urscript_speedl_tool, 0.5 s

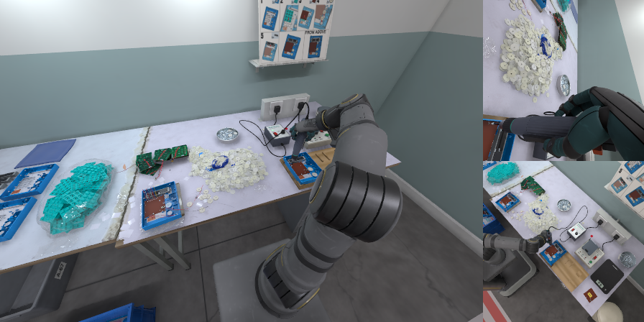R 228 378 503, 17 90 41, -92 -1 39, 30, tips 13 15 105, 21 58 105, 5 58 105. Base. Head -17 45. Camera 574, 0 71 71, 100 0 0

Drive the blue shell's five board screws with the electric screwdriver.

speedl(in_tool([0.000, 0.000, 0.000, 0.00, 0.00, 0.00]), a=5)
rq_move(205)
set_thumb([0.000, 0.000, 0.000])
set_index([0.000, 0.000, 0.000])
set_middle([0.000, 0.000, 0.000])
set_base([0.000, 0.000, 0.000])
set_head([0.00, 0.00])
